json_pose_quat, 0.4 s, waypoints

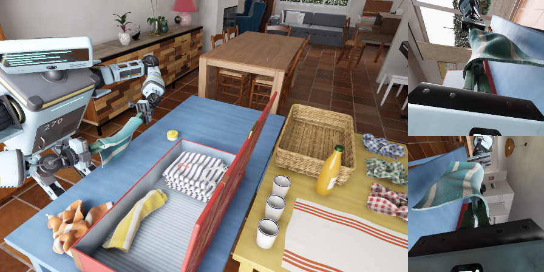R 465 -88 148, 24 97 -8, -4 10 99, 9. L 465 109 149, 25 -97 -8, 5 9 -99, 8. Base. Camera 1166 -675 740, -35 77 -54, 90 44 4
{"right": {"position": [0.465, -0.088, 0.148], "rotation": [0.106, 0.066, 0.732, 0.669], "gripper": 0.009}, "left": {"position": [0.465, 0.109, 0.149], "rotation": [0.109, -0.064, 0.732, -0.670], "gripper": 0.008}, "base": [0.000, 0.000, 0.000]}

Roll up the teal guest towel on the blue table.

{"right": {"position": [0.459, -0.087, 0.148], "rotation": [0.093, 0.174, 0.711, 0.675], "gripper": 0.005}, "left": {"position": [0.460, 0.108, 0.148], "rotation": [0.099, -0.171, 0.711, -0.675], "gripper": 0.005}}
